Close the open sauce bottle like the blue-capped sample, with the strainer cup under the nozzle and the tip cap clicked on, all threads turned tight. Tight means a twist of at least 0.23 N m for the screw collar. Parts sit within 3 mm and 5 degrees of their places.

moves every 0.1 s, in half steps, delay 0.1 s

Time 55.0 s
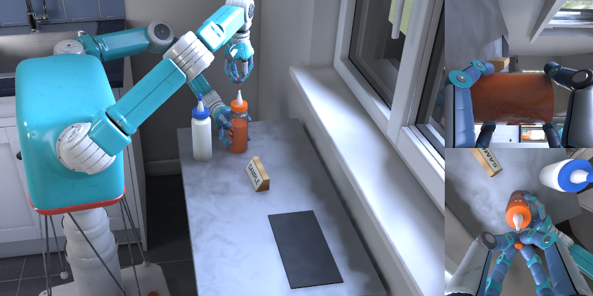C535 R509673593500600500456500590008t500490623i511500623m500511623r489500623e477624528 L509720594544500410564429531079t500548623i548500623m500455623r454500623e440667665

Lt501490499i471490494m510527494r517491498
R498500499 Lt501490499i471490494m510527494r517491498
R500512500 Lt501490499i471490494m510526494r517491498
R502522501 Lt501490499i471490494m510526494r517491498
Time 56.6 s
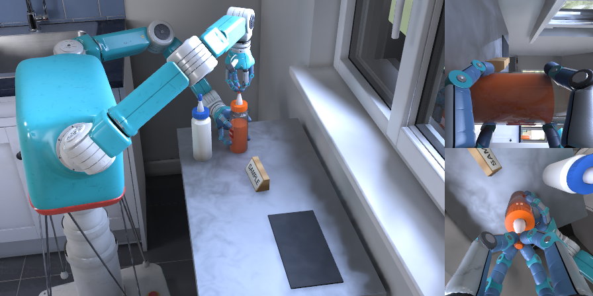C535 R510681593500600501456499590008t500490623i511500623m500511623r490500623e479626527 L509720594544500410564429531079t500548623i548500623m500455623r454500623e440667665

R498506499i467500472m500466471 Lt501490499i471490494m510526494r517491498
R498514499t500523483 Lt501490499i471490494m510526494r517491498
R498520499 Lt501490500i470490494m510526494r517491499
R500526500 Lt501490500i470490494m510526494r517491499
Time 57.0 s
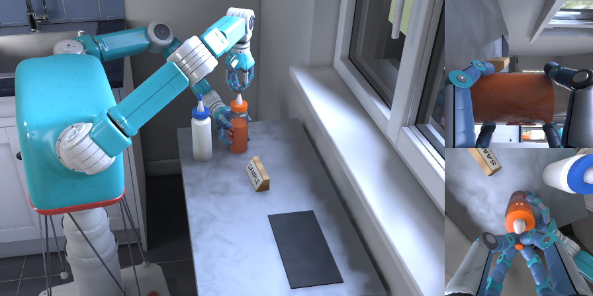C535 R509681593500600501456499590006t500491622i510500622m500511622r490500622e479626527 L509719594544500410564429531079t500548623i548500623m500455623r454500623e440668665

R500526500 Lt501490499i471490494m510527493r517491498
R500524500497500501500 Lt501490499i471490494m510527494r517491498
Lt501490500i472490495m510527494r517491498
Lt501490500i471490495m510527494r517491498
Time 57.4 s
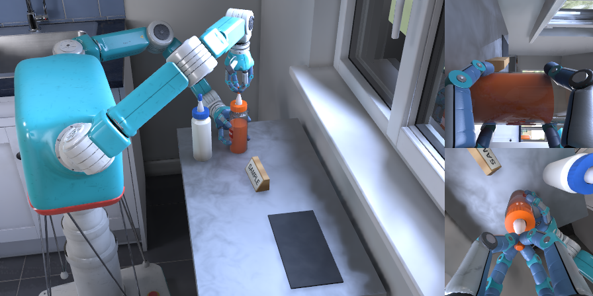C535 R509682593501600501456499590006t500492622i510500622m500511622r490500622e479626526 L509720594544500410563429531079t500548623i548500623m500455623r454500624e440668665

R500526500 Lt501490499i471490494m510527493r517491498
R500530500 Lt501490499i471490494m510528493r516491498
R500534500 Lt501490499i471490494m510528493r516491498
Lt501490500i471490495m510527494r516491498
